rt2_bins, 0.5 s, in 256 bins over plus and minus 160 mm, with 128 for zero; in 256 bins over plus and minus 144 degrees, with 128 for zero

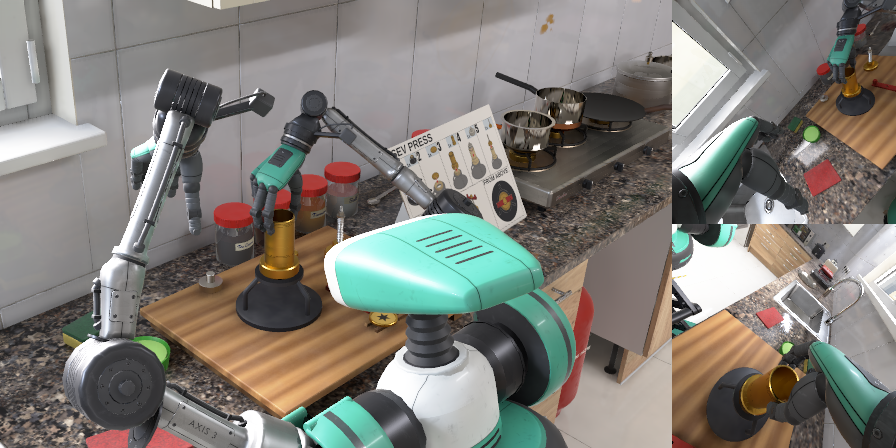R 572 -157 239, 0 1 -100, -7 100 1, 53, tips 15 12 125, 24 79 125, 6 80 125, -10 40 66, -22 39 59. L 402 182 444, 0 -1 -100, -96 29 -1, 96, tips 15 12 123, 21 -106 124, 4 -106 125, -13 -107 122, -28 -104 102. Base. Camera -456 780 972, 61 -64 -47, -71 -70 4

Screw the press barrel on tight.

0 129 129 128 128 128 91 159 129 140 126 127 123 127 128 123 127 128 128 125 129 128 125 128 128 128 128 128 128 0 128 128 128 128 128 128 128 128 128 128 128 128 128 128 128 128 128 128
